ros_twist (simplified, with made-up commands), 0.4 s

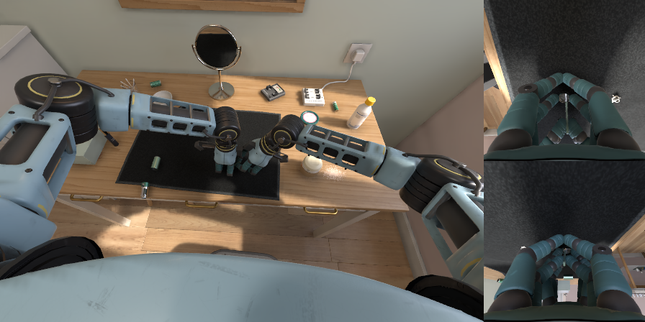R 437 31 36, 0 49 -87, -100 0 0, 0, tips 19 -7 131, 19 6 130, -19 8 131, -19 -8 131. L 433 93 20, 0 7 -100, 100 0 0, 0, tips 19 4 132, 19 -8 133, -19 -16 131, -19 16 131. Base. Head 6 60. Camera 120 6 618, 49 5 -87, 10 -100 0

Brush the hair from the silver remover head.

right_twist: {linear: {x: -0.001, y: 0.014, z: 0.002}, angular: {x: 0.00, y: 0.00, z: 0.00}}
right_gripper: {position: 0.000}
right_thumb: {thumb_x: 0.000, thumb_y: 0.000, thumb_z: 0.000}
right_index: {index_x: 0.000, index_y: 0.000, index_z: 0.000}
right_middle: {middle_x: 0.000, middle_y: 0.000, middle_z: 0.000}
right_ring: {ring_x: 0.000, ring_y: 0.000, ring_z: 0.000}
left_twist: {linear: {x: 0.000, y: 0.000, z: 0.000}, angular: {x: 0.00, y: 0.00, z: 0.00}}
left_gripper: {position: 0.000}
left_thumb: {thumb_x: 0.000, thumb_y: 0.000, thumb_z: 0.000}
left_index: {index_x: 0.000, index_y: 0.000, index_z: 0.000}
left_middle: {middle_x: 0.000, middle_y: 0.000, middle_z: 0.000}
left_ring: {ring_x: 0.000, ring_y: 0.000, ring_z: 0.000}
cmd_vel: {linear: {x: 0.000, y: 0.000}, angular: {z: 0.000}}
head: {pan: 0.00, tilt: 0.00}
